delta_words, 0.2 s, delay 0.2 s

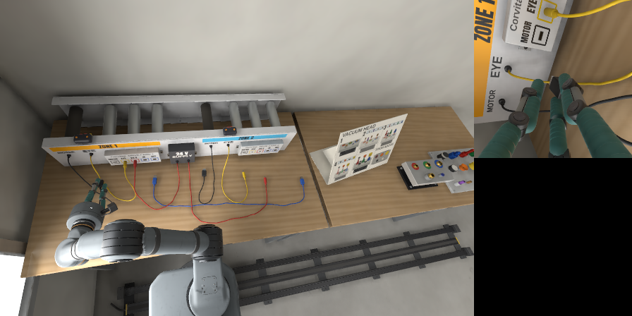R -400 928 312, -16 48 86, 89 45 -8, 25. Base. Camera 1004, 15 88 45, 99 -16 0

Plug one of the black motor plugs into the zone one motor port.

R right 39 up 2 away 53 cw 1 close 24 B500500500
